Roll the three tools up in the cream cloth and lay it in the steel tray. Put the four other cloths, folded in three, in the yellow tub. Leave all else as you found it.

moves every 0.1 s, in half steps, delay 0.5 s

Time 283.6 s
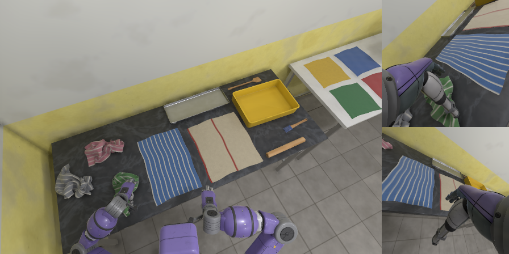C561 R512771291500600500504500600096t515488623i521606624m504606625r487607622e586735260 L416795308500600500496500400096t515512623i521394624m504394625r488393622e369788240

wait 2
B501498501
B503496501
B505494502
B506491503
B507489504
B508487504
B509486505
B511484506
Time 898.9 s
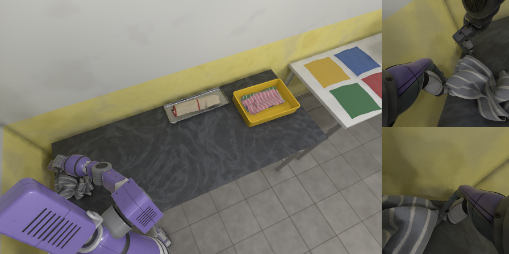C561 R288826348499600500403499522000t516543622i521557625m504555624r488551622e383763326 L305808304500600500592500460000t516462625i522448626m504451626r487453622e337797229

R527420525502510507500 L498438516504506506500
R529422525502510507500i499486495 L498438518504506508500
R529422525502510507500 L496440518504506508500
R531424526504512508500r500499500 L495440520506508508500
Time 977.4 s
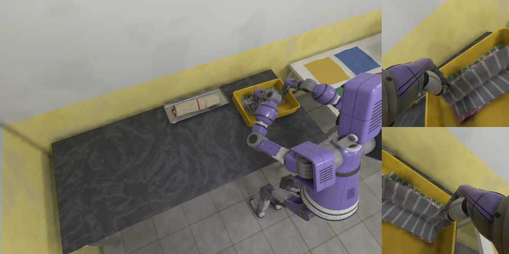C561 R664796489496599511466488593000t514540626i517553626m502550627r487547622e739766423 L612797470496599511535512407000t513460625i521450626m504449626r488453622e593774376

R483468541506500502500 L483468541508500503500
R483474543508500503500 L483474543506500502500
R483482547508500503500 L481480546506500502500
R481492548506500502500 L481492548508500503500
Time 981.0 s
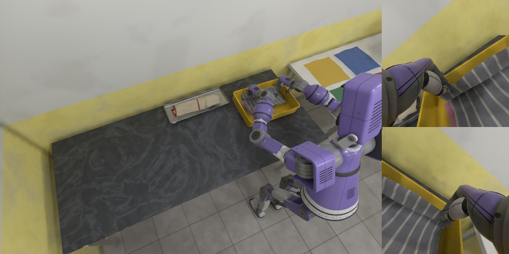C561 R660806501491597525467474591000t514540626i517553626m502550627r487547622e733771422 L608807482491597524534526409000t513460625i521450626m504449626r488453622e596775377

R517514464504500501500 L515518463503500503500
R515512465506500502500 L515514465504500501500
R511508474 L511508474504500501500
R507506481502500501500 L507506481
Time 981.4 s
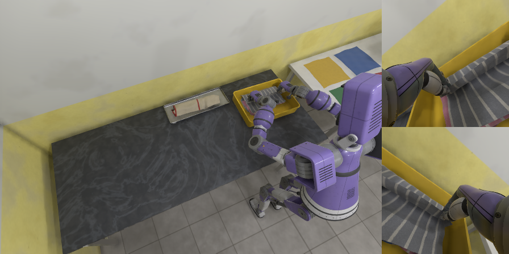C561 R663812493491596525467473591000t514540626i517553626m502550627r487547622e738775417 L611813475491596526533527410000t513460625i521450626m504449626r488453622e595782370

L503504491502500501500
hold
R502500501 L500500500
hold
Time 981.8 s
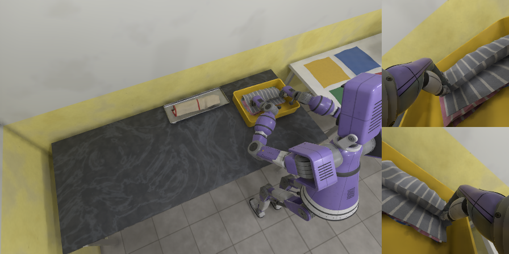C561 R666814486490595529467470590000t514540626i517553626m502550627r487547622e744777412 L614816467489595529533531411000t513460625i521450626m504449626r488453622e594786364

hold
hold
hold
R501500496t503529488 L501500496498500499500t505473488i498517492m501509495
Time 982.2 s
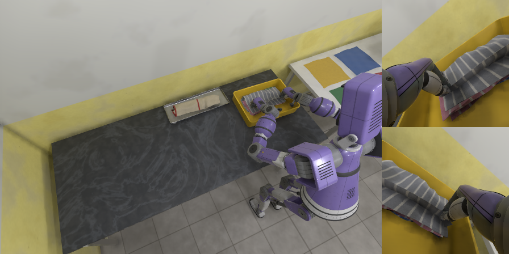C561 R666815485490595529468469589000t514540626i517553626m502550627r487547622e745778411 L614816466489595529533531411000t513460625i521450626m504449626r488453622e594787362

R503500492498498499500t502519493i503490496m502497497r500506500 L503500492496500499500t504482492i499509496m500502497r499495500
R506498489496498499500t501500498i502504499m500511500r500513500 L504500489496500499500t503501498i500493500m500490500r499485500
R504498489496500499500t500486499i502514500m501515500r499521500 L506498489496502499500t502514500i499484501m499482501r500481500
R504500489496500499500t499482499i501518500m501514499r500517500e508492503 L504498489496502499500t502517500i499482500m500483500r501487500e492496499
R504500489496500499500i501512499m501511499 L503498491496500499500i500486499m500490499r500491500e492496499
R505498491496500499500t500494499i501504499 L505500491496500499500t500506500i500494499m500497499r500495500
